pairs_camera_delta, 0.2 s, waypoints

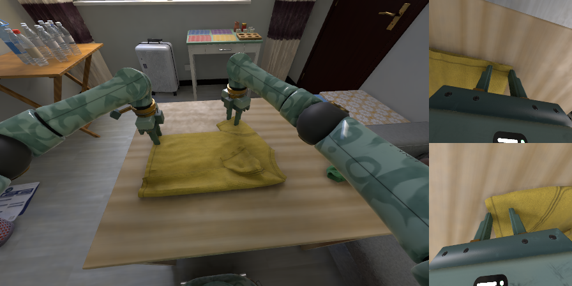R 78 -100 614, -1 66 75, 61 60 -52, 36. L -217 -21 545, 0 65 76, -10 -76 65, 35. Base. Head -6 49. Camera 411, 0 -66 -75

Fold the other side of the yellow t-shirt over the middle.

R: position x=+1 y=+1 z=+3 rotation rx=-0.1 ry=+0.1 rz=+0.0 | L: position x=+0 y=+2 z=+3 rotation rx=-0.1 ry=+0.0 rz=+0.0 grip=+1 | base forward=+0 left=+0 turn_left=+0.0
